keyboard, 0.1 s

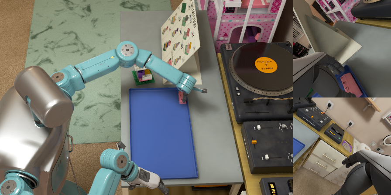R 27 1250 599, 0 100 0, 98 0 -18, 96, tips 15 -12 123, 21 106 124, 4 106 125. L 200 1457 1198, 0 100 0, 4 0 -100, 63, tips 15 -9 125, 21 -86 126, 4 -88 125. Base. Camera 1500, 1 78 63, 100 -2 0

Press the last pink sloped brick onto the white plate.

L> f6 z7
